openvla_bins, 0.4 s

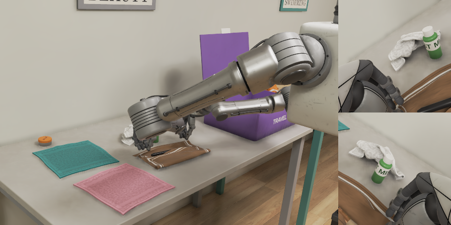R 69 103 1690, -15 95 27, -70 -29 65, 7, tips 17 39 134, 25 63 135, 7 62 135, -11 62 131. L -92 138 1549, -2 92 39, 70 29 -65, 6, tips 17 -39 134, 25 -62 136, 6 -61 135, -11 -62 131. Base. Camera 667, 7 -95 -31

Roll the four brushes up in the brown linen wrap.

124 131 133 128 129 123 41 128 126 128 128 130 128 128 132 128 128 132 128 123 130 135 123 127 129 44 127 131 128 128 124 128 128 125 128 128 125 128 128 128 128
